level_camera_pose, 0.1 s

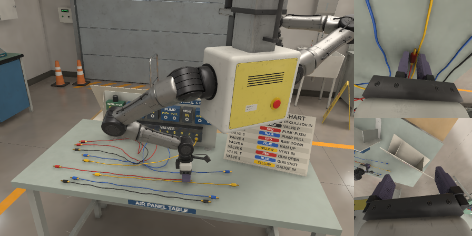R 500 302 1432, 0 100 0, 91 0 42, 94. L 67 806 1046, 7 100 -1, -10 0 -100, 22. Base. Camera 828, 1 43 90, 100 -3 0
R625576608500600500591500542094 L517701512507600499490500400022 B500500500

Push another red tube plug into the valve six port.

L517702512507600499490500400022
